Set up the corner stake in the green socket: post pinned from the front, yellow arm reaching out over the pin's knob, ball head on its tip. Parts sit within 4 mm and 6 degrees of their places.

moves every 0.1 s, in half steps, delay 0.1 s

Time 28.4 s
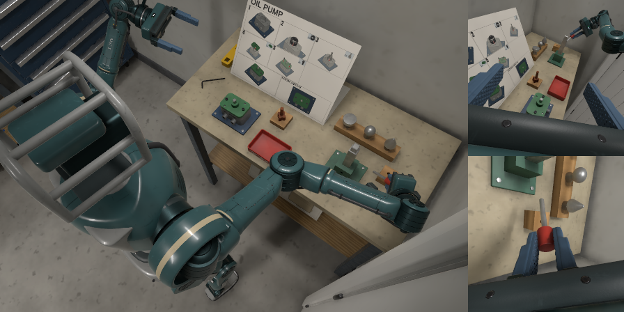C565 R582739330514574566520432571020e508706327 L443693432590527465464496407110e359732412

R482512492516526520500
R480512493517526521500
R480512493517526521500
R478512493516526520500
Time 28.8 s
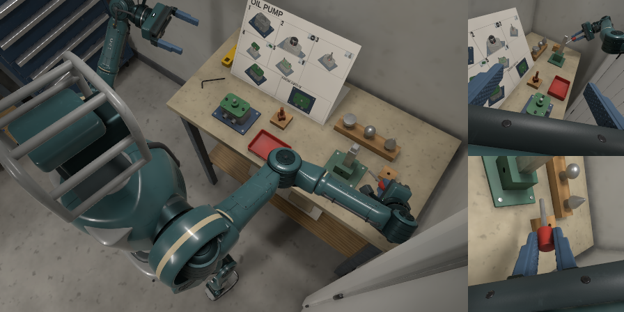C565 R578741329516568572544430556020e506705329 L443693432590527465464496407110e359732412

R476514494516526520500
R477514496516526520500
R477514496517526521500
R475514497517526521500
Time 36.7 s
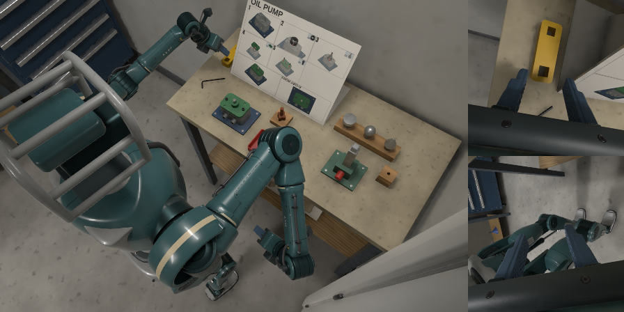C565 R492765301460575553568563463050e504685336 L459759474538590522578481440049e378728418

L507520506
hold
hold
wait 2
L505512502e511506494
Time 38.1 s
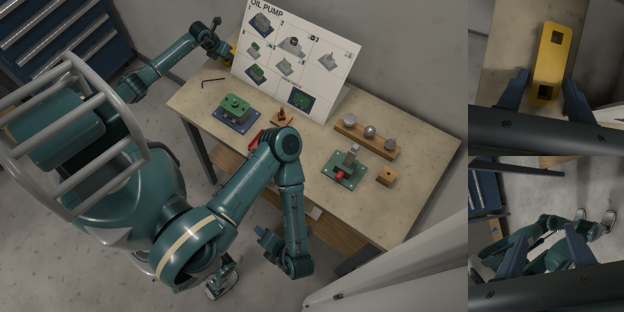C565 R492765301461575553568563463050e504685336 L464772477537590523578483440049e387729416

L498500501500500500460
L498502501500500500460
L500500500500500500460
L500500500500500500461
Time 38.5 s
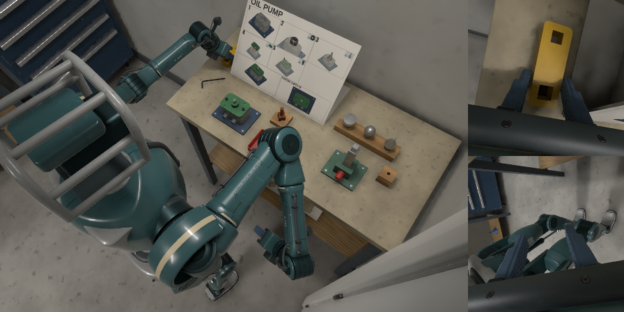C565 R492765301461575553568563463050e504685336 L464772477537590523578483440039e387729416

hold
hold
hold
L494484496
L486462490
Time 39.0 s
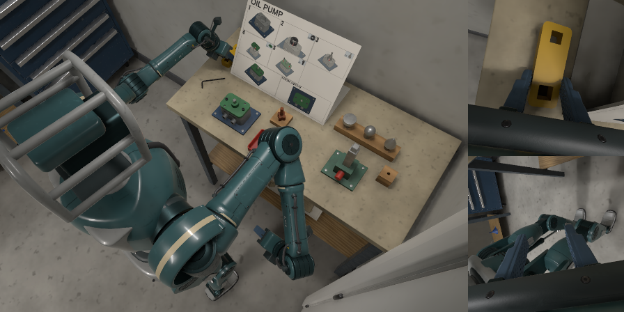C565 R492765301461575553568563463050e504685336 L464771477537590523578483440038e387729416

L474442478
L467424463
L457416448
L451418439e444502498
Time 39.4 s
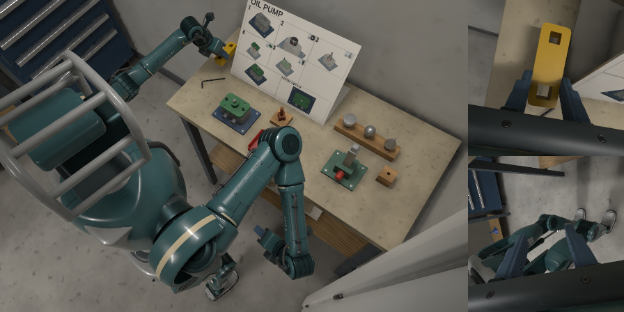C565 R492765302460575553568563463050e504685336 L458759470536590522578483440037e379729417

L454420434502504499500
L459420432502510499500
L475420435501520497500
L492426439499530498500
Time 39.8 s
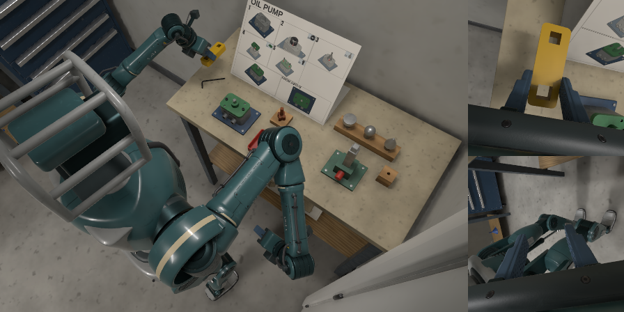C565 R492765302460575553568563463050e504685336 L448743456537590521575484436037e368728417

L511438449500536500500
L522452462501536497500
L528460468501538497500e515476518
L528462468501538497500e514472520
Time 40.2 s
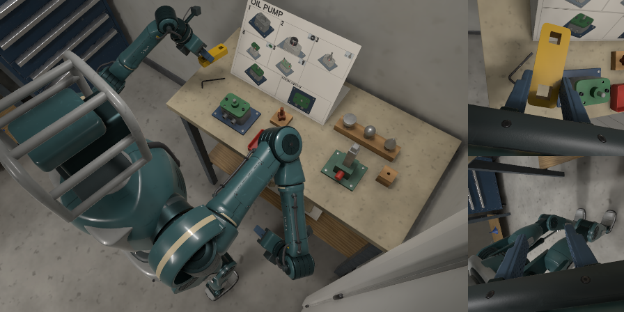C565 R492765302460575553568563463050e504685336 L451732445542590510556483419037e368724420

L527464469503538497500e515472518
L527466469501538497500e513468518
L525468471501538497500e521472516
L525470469502538499500e523474515
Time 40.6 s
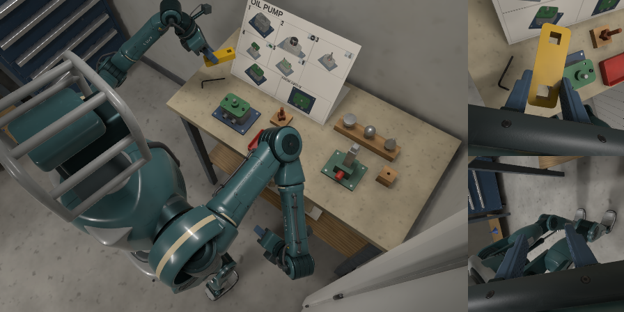C565 R492765302461575553568563463050e504685336 L457725439543590497529483406037e372718424

L526472467501536497500e521470516
L527472469501536497500e518466514
L525474469501538497500e522468513
L523476470501538497500e530472510
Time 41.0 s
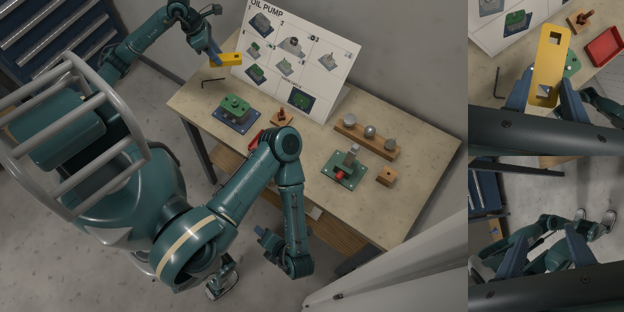C565 R492765302461575553568563463050e504685336 L462720432541590486501484401037e377711427

L523478470499536498500e529472508
L525478469499536498500e531470508
L525480469501538497500e531468508
L523482470501538497500e532472505
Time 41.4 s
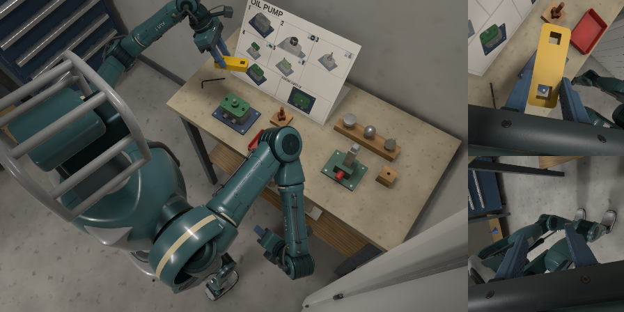C565 R492765302461575553568563463050e504685336 L468716425535590474473484405037e383705429

L523482470501536497500e535476502
L523484470499536498500e535470502
L523486470499536498500e535466502
L524486472501538497500e534466500
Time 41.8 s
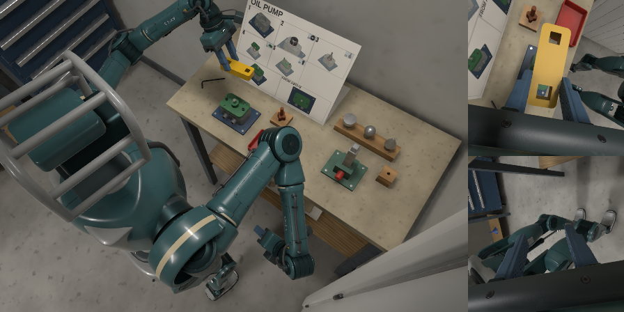C565 R492765302461575553568563463050e504685336 L473713419527590466447484417037e391699430

L522488473501538497500e535470497
L521488471499536498500e535470495
L521492471500536500500e540466493
L522492473500538500500e541464491
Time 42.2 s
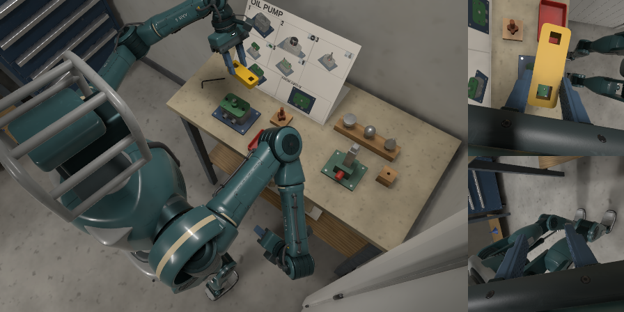C565 R492765302461575553568563463050e504685336 L478711412517590460425485435037e399692430

L524494472499538498500e543468488
L524494472499536498500e542468486
L522496473499536498500e543472484
L520498473501536497500e540472483
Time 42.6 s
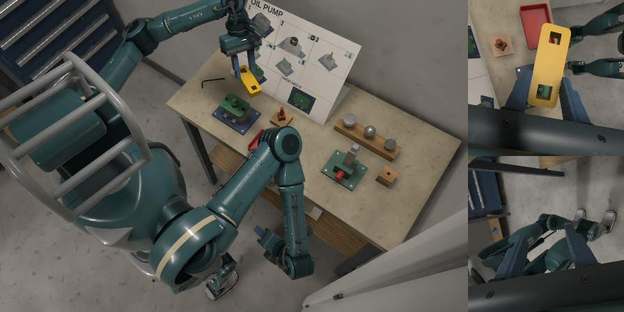C565 R492765302461575553568563463050e504685336 L483711406504590457410485460037e408685427

Re502496499 L520500473502538499500e543472477
L522500473500538500500e548470473
L522500474500534500500e547480472
L519498478499530498500e539480474
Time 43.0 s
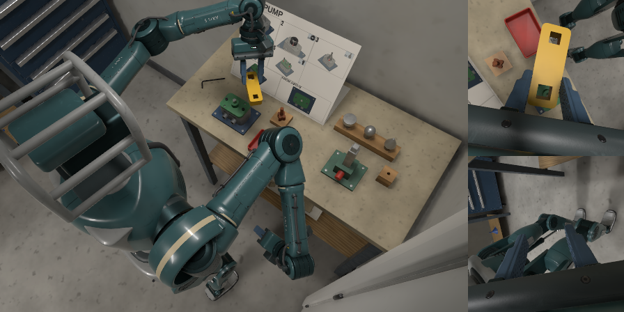C565 R492765302460575553568563463050e504685335 L488712400492590458402485487037e418679422

L513502482500524500500e528482479
L508498488500516500500e518484485
L504496494498508501500e507492491
Le505496496
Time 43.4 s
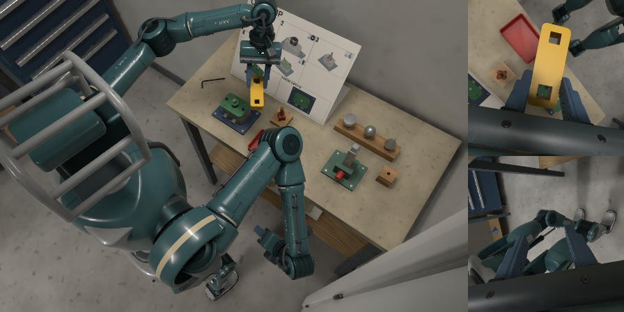C565 R492765301460575553568563463050e504685335 L491712397486591460401486503037e424675417

hold
hold
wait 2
B501500497
B504501488
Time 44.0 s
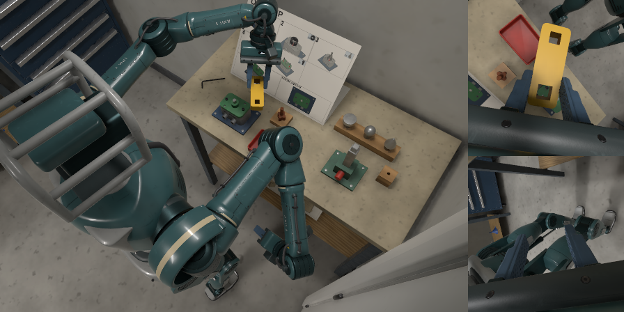C565 R492765302460575553568563463050e504685335 L491712397485590460401485503037e425675417

L500498500 B508503475
B512506462
B516507451
B519508442
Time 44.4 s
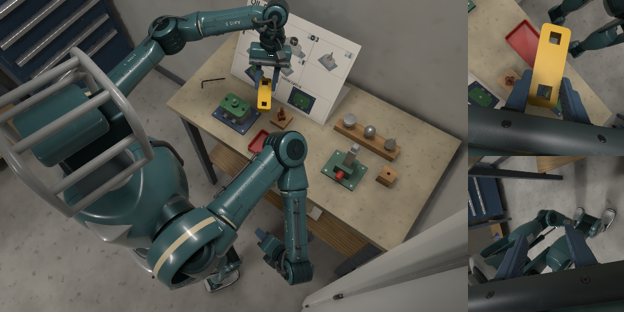C565 R493765299464575556566563458050e507685332 L498712394482590461402485510037e434675419

B522508434
B523509429
B524509426
B524509426
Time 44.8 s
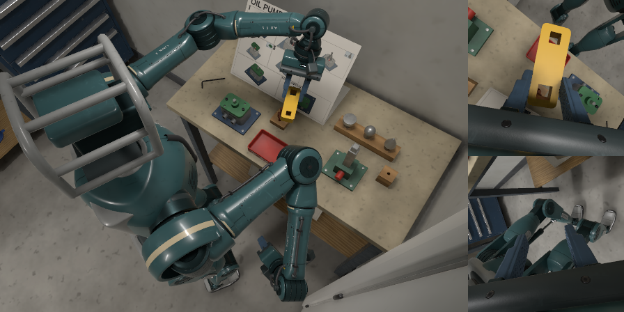C565 R494765291476575562556563446050e515685321 L519713384475590465406485529037e460675420

B524509428
B522508432
R498500501 B520507439
B517507448
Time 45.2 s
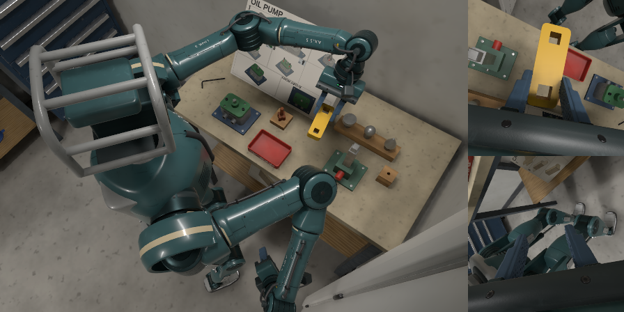C565 R494765283490575566543563435050e521685307 L538713368468590472414485549037e489675416

B514506458
B510504470
B505502483
hold
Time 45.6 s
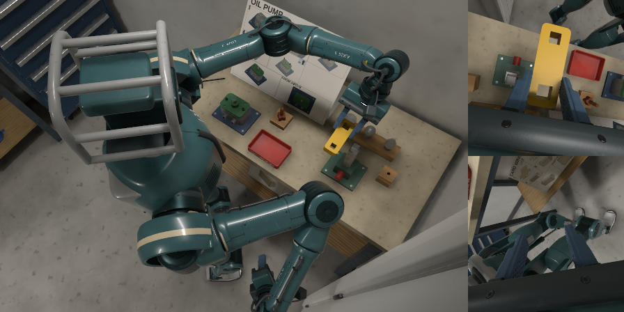C565 R493765278499575566534563430050e523685298 L549713356464590476422485560037e506675411

hold
hold
hold
hold
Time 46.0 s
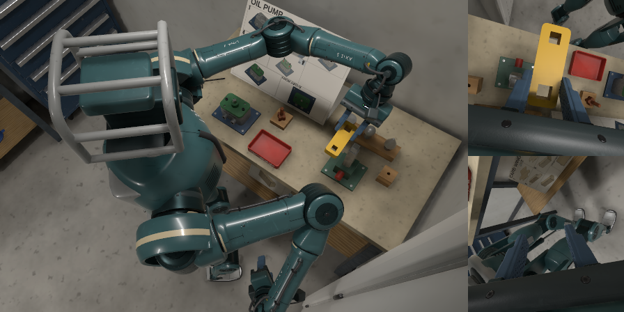C565 R493765277500575566533563429050e523685297 L549712355464590476422485561037e507675410

hold
hold
L512506493495500498500
L527518486490500495500
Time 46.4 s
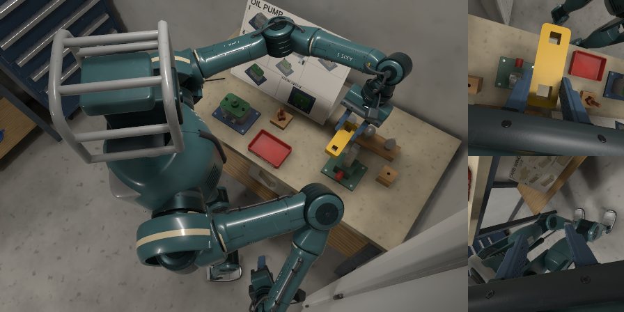C565 R493765277500575566533563429050e523685297 L549713355465590476422486561037e507675410

L536530482487502494500
L540536481486502492500
L527534486491500493500
L511528494495500498500
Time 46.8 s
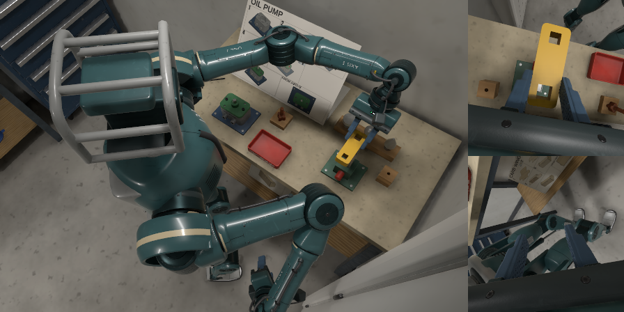C565 R493765277500575566533563429050e523685297 L557720351469590468422495563037e509679406

L502514499
hold
hold
L498496501
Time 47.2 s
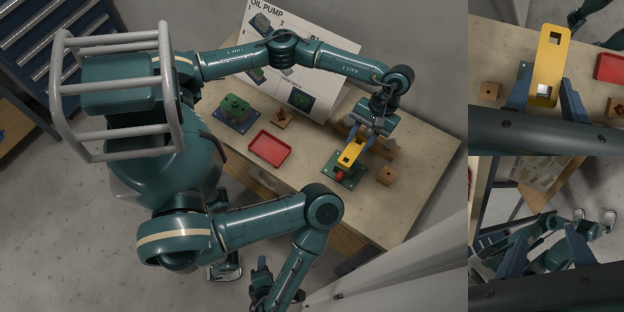C565 R493765277500575566533563429050e523685297 L558724351470590467422496563037e509681405

hold
L498500501
L498506501
L498512501
L498512501
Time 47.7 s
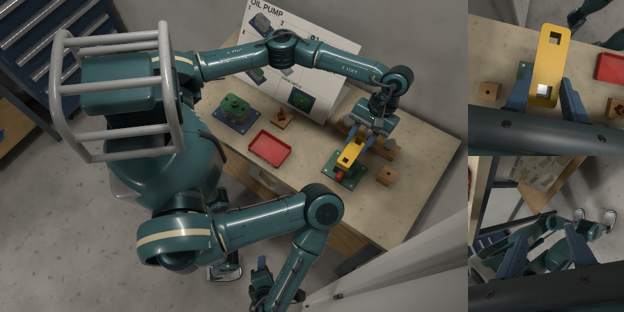C565 R493765277500575566533563429050e523685297 L558725351470590468422496563037e509682405

L500514500
L500518500
L498520501
L498516501
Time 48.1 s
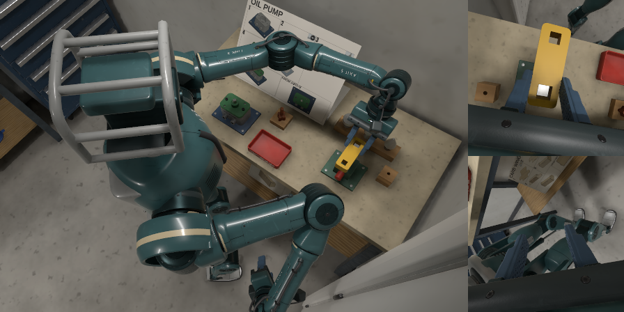C565 R493765277500575566533563429050e523685297 L557729351470590468422496563037e509684406

L500508500
L500502500
hold
hold
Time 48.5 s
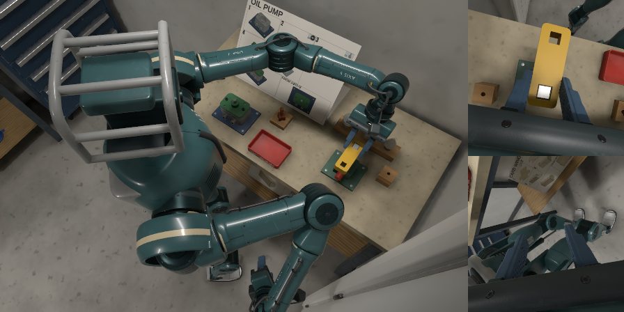C565 R493765277500575566533563429050e523685297 L557731351470590467422497563037e509685406

L497502499500500500531
hold
L500502500500500500500
hold
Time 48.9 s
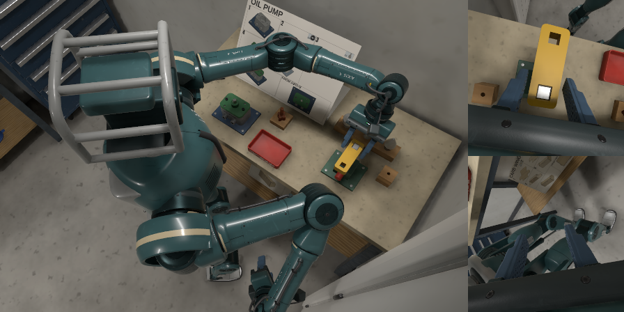C565 R493765277500575566533563429050e523685297 L557732351470590467422497563053e509685406

hold
hold
hold
hold
L505482507
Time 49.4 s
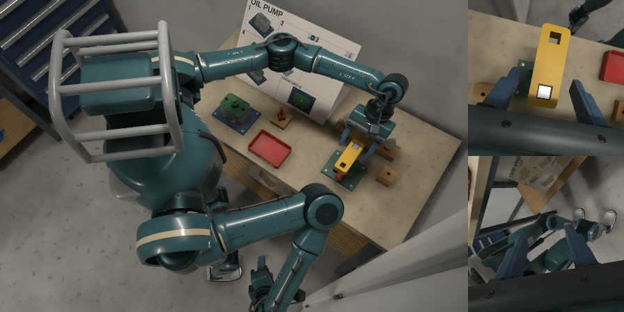C565 R493765277500575566533563429050e523685297 L557732351470590467422497563068e509685406

L512464515
L517450523502506493500
L520450531506514487500
L519464533508520482500
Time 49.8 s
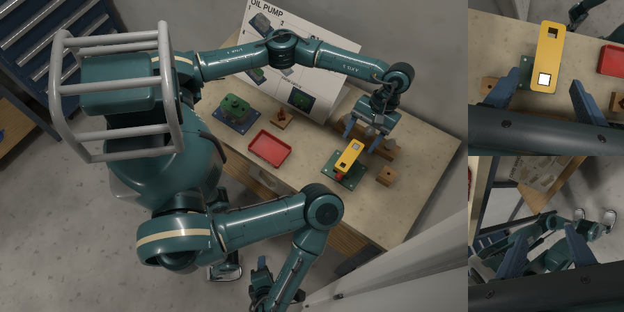C565 R493765277500575566533563429050e523685297 L560724354472591469424499565068e509681405

L515484529509526478494
L513496529508528476500
L513500529508528476500
L513502529510526475500
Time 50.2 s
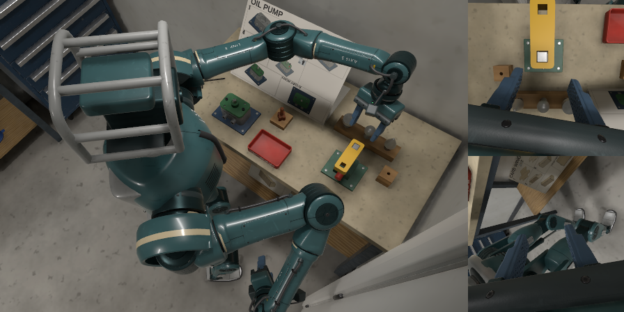C565 R493765277500575566533563429050e523685297 L564720361483596479439506579062e508677408

L512506527510526475500
L514512527510526475500
L515518529508526476500
L514522527509526478500
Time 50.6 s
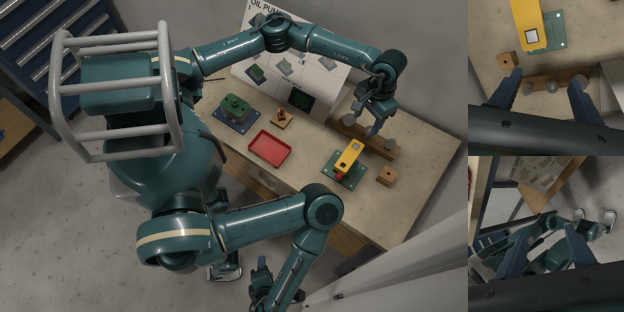C565 R493765277500575566533563429050e523685297 L567722367499599489458510590062e506676415

L514524527510526477500
L514528527510526475500
L514534527508528476500
L514538527508528476500
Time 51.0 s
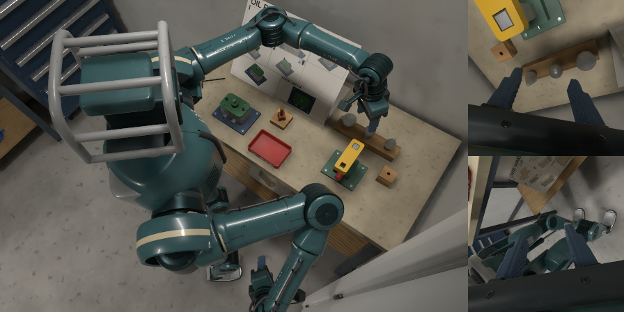C565 R493765277500575566533563429050e523685297 L570728373515599494479509597062e503678422

L516542526510526475500
L516546524510526475500
L516548524508526476500
L515556522507524478500
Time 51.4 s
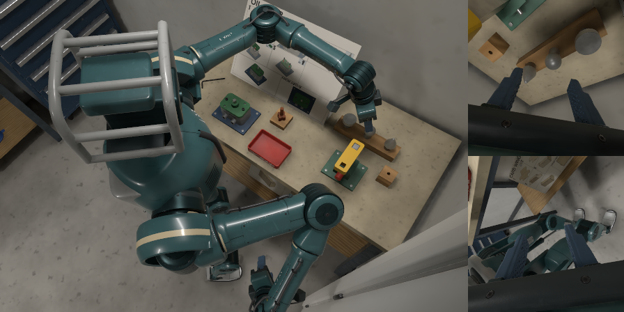C565 R493765277500575566533563429050e523685297 L573738379532595496501504600062e499682429

L518558519507520480500
L519550510504512488500
L516538503
L509520501
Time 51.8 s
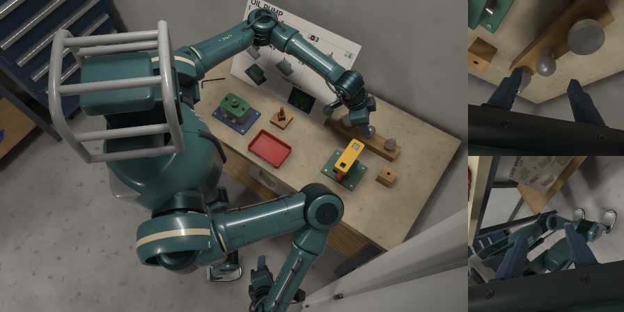C565 R493765277500575566533563429050e523685297 L577749382542590494514500599062e496688433

L502506499502500499500
hold
L500498500500500500500
hold
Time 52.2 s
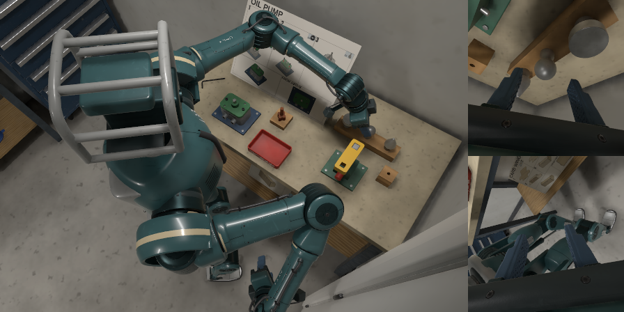C565 R493765277500575566533563429050e523685297 L577751382543590495514499599062e497690432

L502502499
L507514497498500501500
L514528497499502503500
L518538497
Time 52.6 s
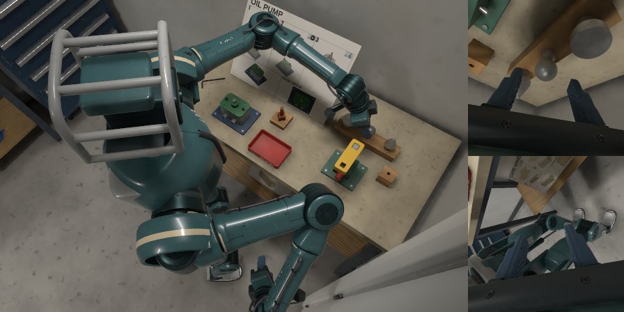C565 R493765277500575566533563429050e523685297 L578753382542591494514500599062e497690432

L518540497
L516534498
L512528498
L508516499
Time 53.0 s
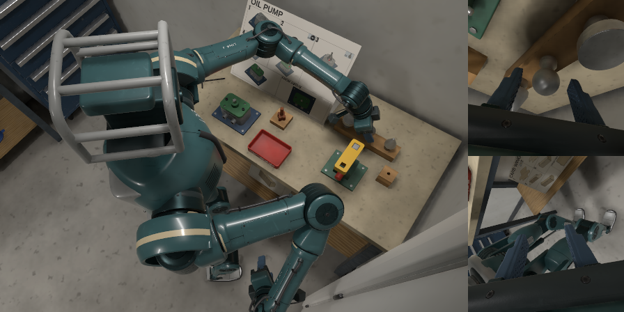C565 R493765277500575566533563429050e523685297 L582761381541591494515500599062e499694427

hold
hold
L500500500498500501460
L500500500498500501460
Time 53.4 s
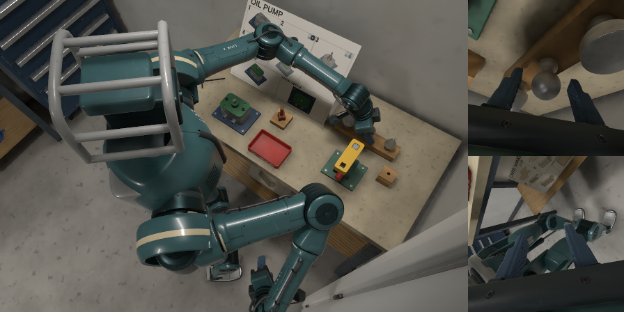C565 R493765277500575566533563429050e523685297 L583762381541591494515500599062e500695426

L500500500500500500460
L500500500500500500460
L500500500500500500460
hold
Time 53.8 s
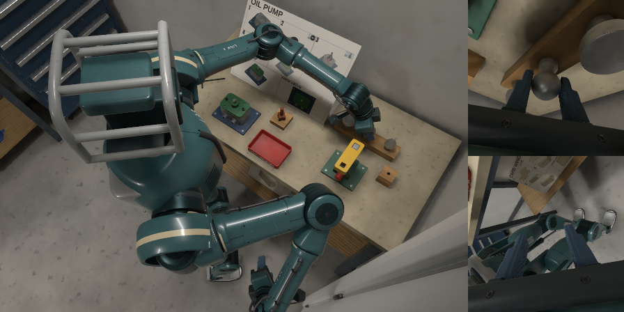C565 R493765277500575566533563429050e523685297 L583762381541591493515501599035e500696426

hold
hold
L500480500
L497458499
L484436497
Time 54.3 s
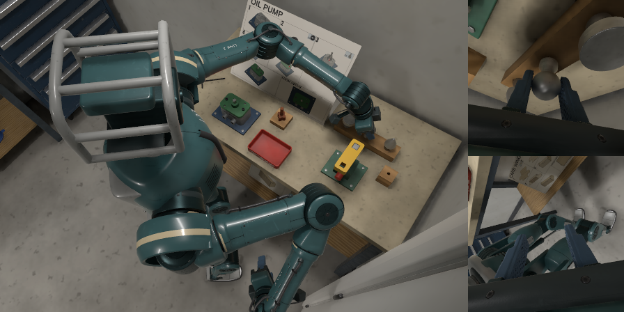C565 R493765277500575566533563429050e523685297 L583760381541591493515500599035e500695426

L466424496
L444424493502500499500
L426430490
L418434482502500499500
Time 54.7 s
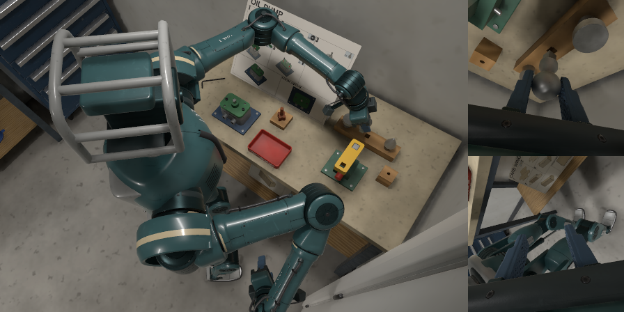C565 R493765277500575566533563429050e523685297 L573745380542591494515500599035e497687433

L418432475
L424432463502500499500e491460510
L431432449e502458495
L443438434502500499500e518462474
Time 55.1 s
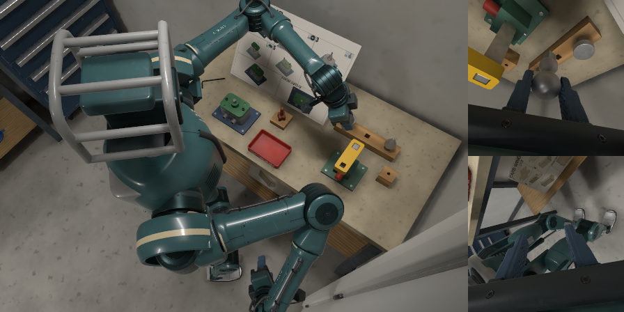C565 R493765277500575566533563429050e523685297 L557730373542590495515498599035e492680439

L458442422e529464457
L472448410502500499500
L487456402
L499468402501500497500
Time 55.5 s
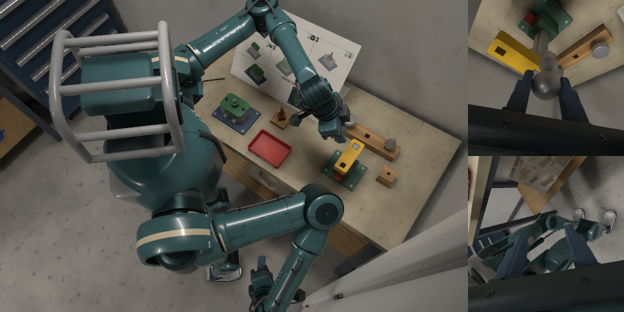C565 R493765277500575566533563429050e523685297 L549718355543590497515497599035e498672430

L507478412
L507496440
L503512469
L501514491
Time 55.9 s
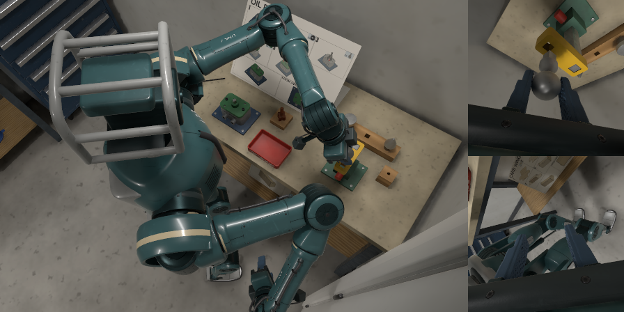C565 R493765277500575566533563429050e523685297 L550715339544590497514496599035e505668414

hold
hold
hold
L501506502
L501512504500502500500
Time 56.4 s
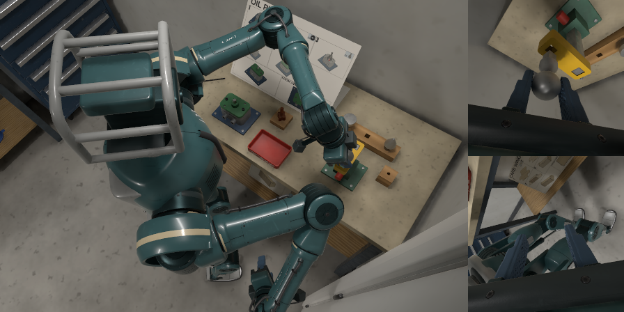C565 R493765277500575566533563429050e523685297 L550717339544590497514496599035e506669413

L501516502
L501514502499500498500
L501518502
L501522502
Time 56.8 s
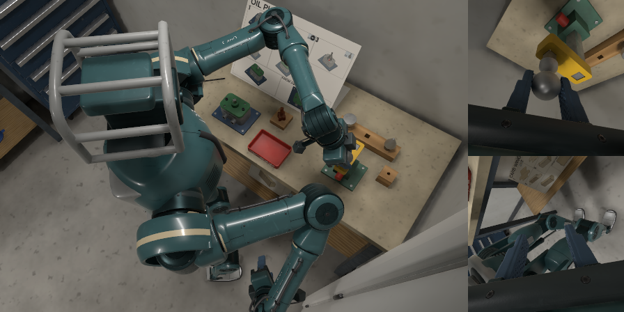C565 R493765277500575566533563429050e523685297 L550720339544590497515496599035e506671414

L500520500
L500514500
hold
hold
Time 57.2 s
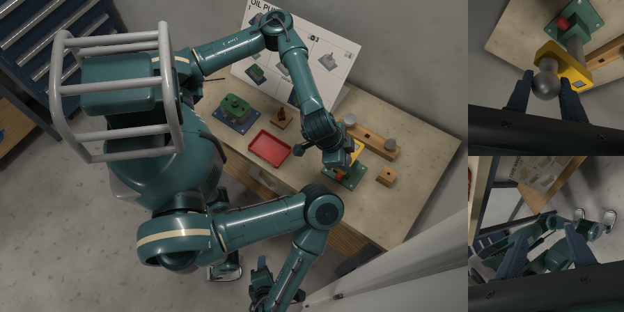C565 R493765277500575566533563429050e523685297 L550725339545589497515496599035e506673414

L500500500
hold
L500500500500500500527
hold
hold
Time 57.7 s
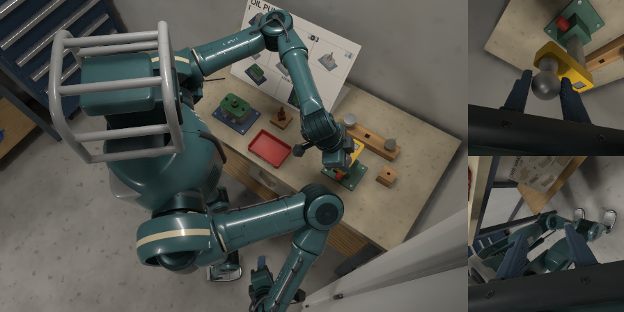C565 R493765277500575566533563429050e523685297 L550725339545589497515496599042e506673414

hold
hold
hold
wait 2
L494488500
